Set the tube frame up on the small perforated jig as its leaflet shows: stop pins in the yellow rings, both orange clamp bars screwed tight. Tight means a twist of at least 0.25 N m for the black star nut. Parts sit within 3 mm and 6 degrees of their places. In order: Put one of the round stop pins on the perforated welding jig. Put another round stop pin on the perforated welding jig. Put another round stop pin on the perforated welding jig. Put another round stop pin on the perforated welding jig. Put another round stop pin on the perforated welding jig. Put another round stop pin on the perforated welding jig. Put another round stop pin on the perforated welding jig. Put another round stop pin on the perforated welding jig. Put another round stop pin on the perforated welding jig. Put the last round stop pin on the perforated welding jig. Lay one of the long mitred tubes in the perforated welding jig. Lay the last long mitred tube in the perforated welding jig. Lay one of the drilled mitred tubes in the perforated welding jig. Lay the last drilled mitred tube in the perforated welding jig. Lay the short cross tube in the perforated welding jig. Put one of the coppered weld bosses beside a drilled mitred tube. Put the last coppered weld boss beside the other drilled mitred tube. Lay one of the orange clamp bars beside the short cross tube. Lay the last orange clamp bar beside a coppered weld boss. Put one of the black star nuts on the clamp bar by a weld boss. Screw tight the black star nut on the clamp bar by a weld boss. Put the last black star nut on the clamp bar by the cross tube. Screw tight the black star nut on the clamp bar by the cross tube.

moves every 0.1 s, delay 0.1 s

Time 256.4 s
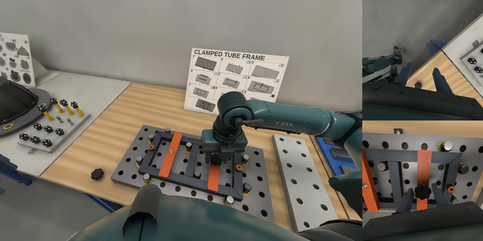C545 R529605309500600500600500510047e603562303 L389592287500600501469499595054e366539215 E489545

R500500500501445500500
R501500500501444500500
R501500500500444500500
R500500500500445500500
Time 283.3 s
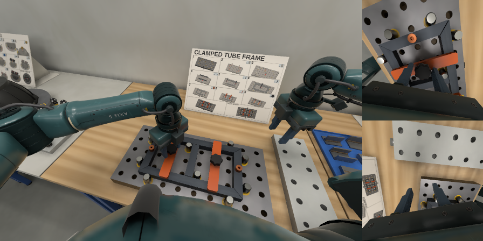C545 R581592325499600501506501400050e630540268 L492605317500600500565500576047e421555296 E489545

L500500500500483500460
L500500500500494500460
L500500500500499500490
L500500500500502500490
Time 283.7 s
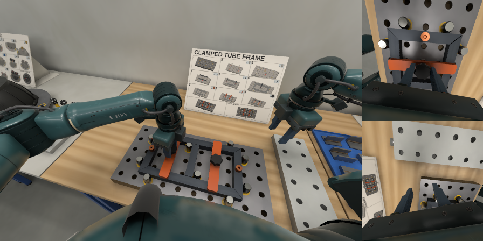C545 R581592325499600501506501400050e630540268 L493604317500600500539500592038e421556295 E489545

L500500500500512500490
L500500500500524500500
L500500500500538500500
L500500500500549500500
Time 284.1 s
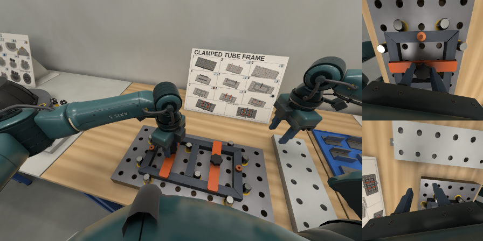C545 R581592325499600501506501400050e630540268 L493604317500600500554500584037e421555296 E489545

L500500499500554500500
L500500499500556500500
L500500499499556500500
L500500499499556500500
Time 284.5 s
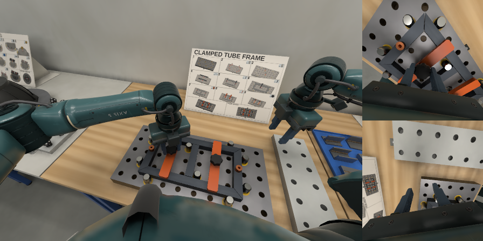C545 R581592325499600501506501400050e630540268 L493605317500600500597500523037e420552296 E489545

L499500499500556500500
L499500499500556501500
L499500499499555501500
L499500499499555501500
